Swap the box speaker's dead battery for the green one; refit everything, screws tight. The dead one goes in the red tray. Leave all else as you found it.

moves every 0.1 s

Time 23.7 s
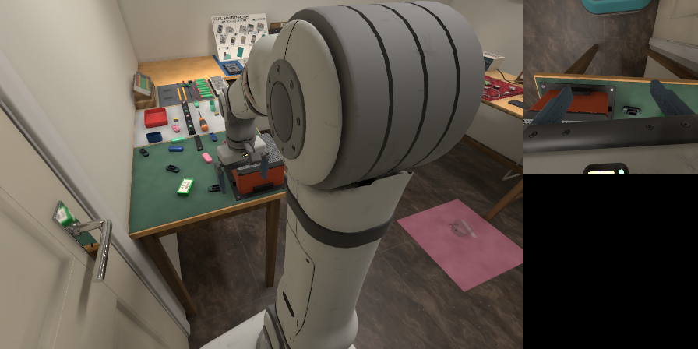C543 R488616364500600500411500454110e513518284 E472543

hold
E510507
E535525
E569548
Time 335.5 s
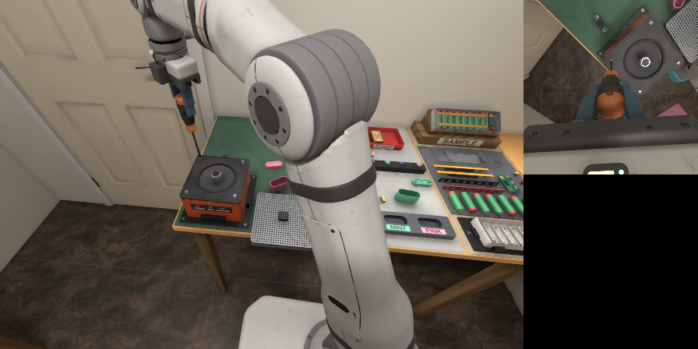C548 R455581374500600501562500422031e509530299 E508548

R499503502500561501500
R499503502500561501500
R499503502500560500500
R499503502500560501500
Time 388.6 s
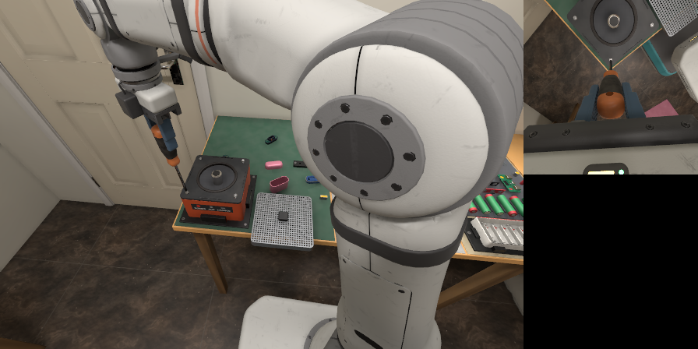C548 R451580343500600500581500442031e518520279 E508548

R502500499500440500500
R502499499500441500500
R502500500500441500500
R502501500500444500500
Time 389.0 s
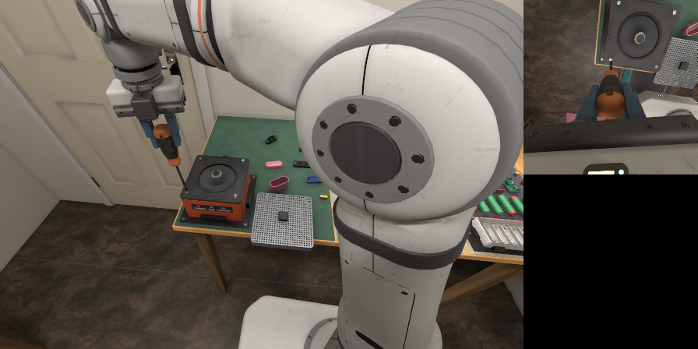C548 R452580342501600500597499523031e519520278 E508548

R501505500500463500500
R500508500500489500500
R499506500500521500500
R499503500500546500500
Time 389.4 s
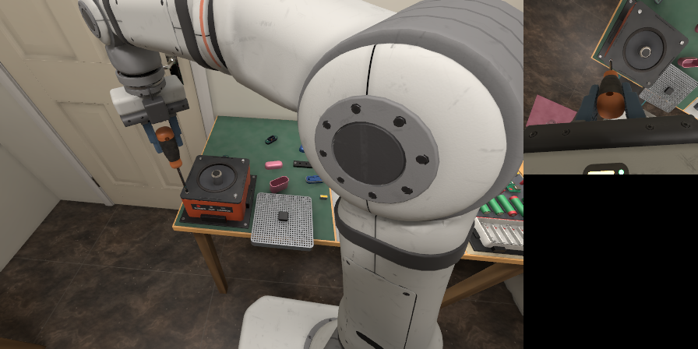C548 R452582342500600500591500542031e519520278 E508548

R499503500500558500500
R498503500500561500500
R498503501500561500500
R498503501499561500500
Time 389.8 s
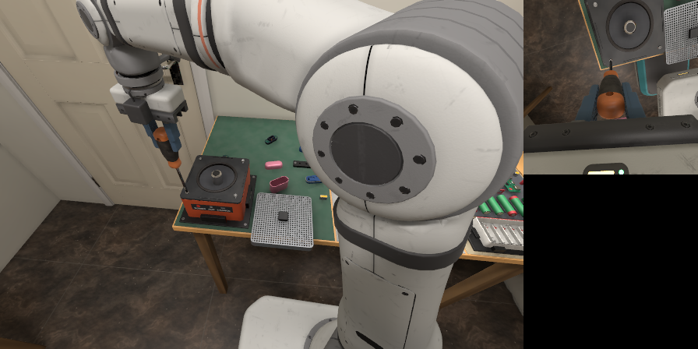C548 R452582343500600501592500461031e518520278 E508548

R498503502499561500500
R498503502500561500500
R499503502500561500500
R500503502500561501500
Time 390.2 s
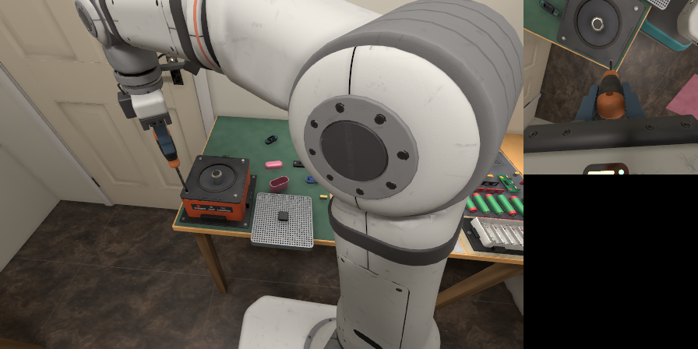C548 R451582343501600500541500409031e518521279 E508548

R500503502500561501500
R500503502500561500500
R500503502500561500500
R501503502501561500500
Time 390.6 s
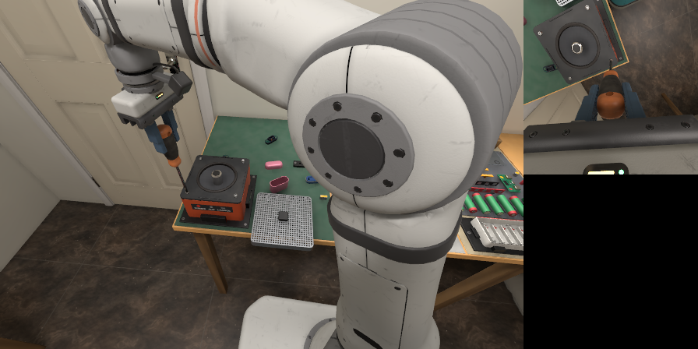C548 R452582344501600500458500409031e518521280 E508548

R501503502501561500500
R501503502501561500500
R502503501501561500500
R502503501501561500500
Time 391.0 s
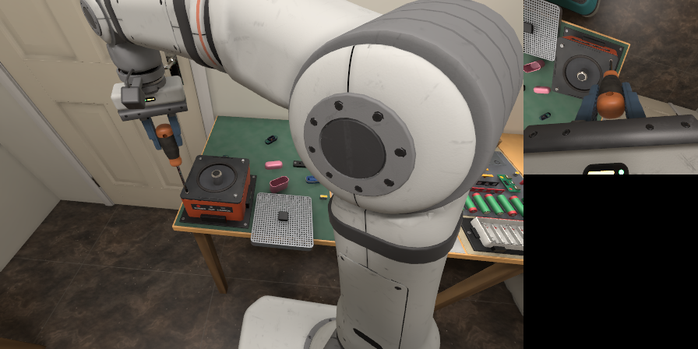C548 R452582344500600499404500472031e518521279 E508548

R502503501501561500500
R502503501501561500500
R502503500501561500500
R501503500501557499500
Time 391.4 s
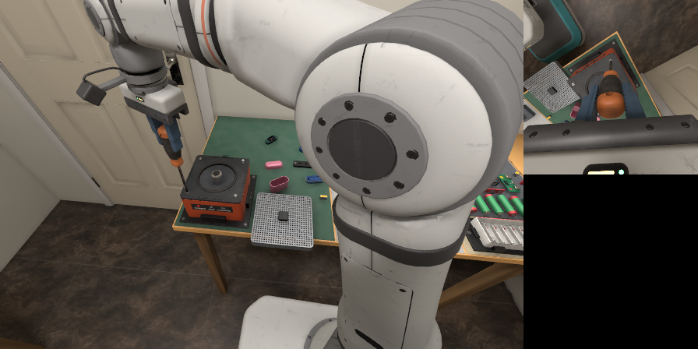C548 R453582344499600500422500563031e519520279 E508548

R501503500500537499500
R500503501500516499500
hold
hold
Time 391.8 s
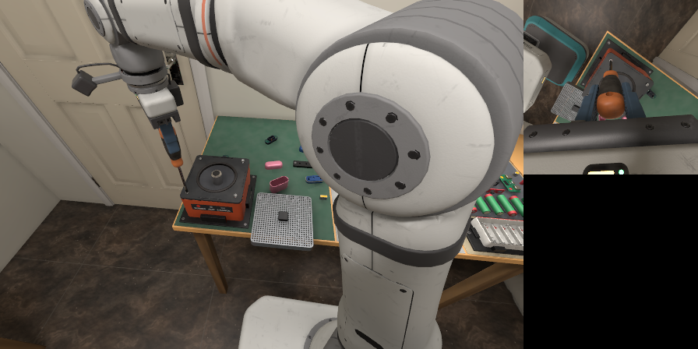C548 R453582344500600499447500585031e519520279 E508548

R500498500
R501494500501496500500
R500494501501477500500
R500496501500455500500
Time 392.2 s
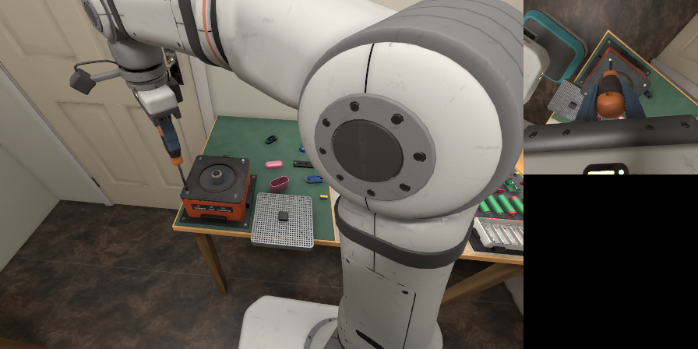C548 R453581344500600500442500582031e519520278 E508548

R498500501500443499500
R499500501500440500500
R498499500500440500500
R498499501500441500500
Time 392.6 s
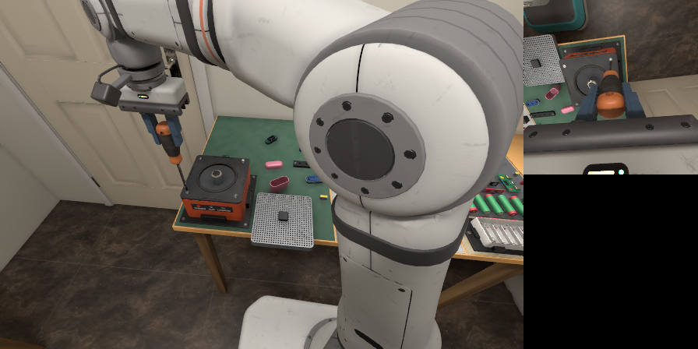C548 R452580344500600500400500505031e518520279 E508548

R498500500500440500500
R499500499500440500500
R499499499500440500500
R498499499500440500500
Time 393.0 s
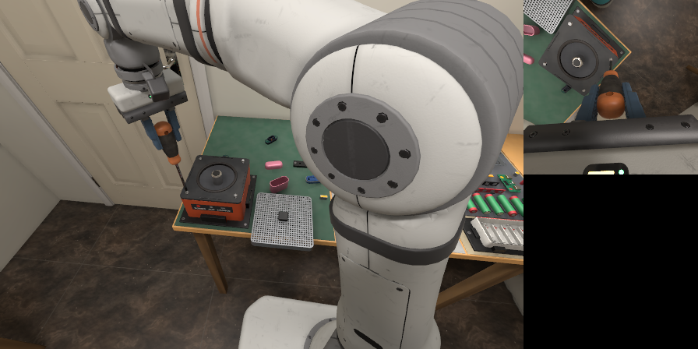C548 R452580344500600500431500428031e518521279 E508548

R499500499500440500500
R500500498500440500500
R500500498500441500500
R500499498500441500500
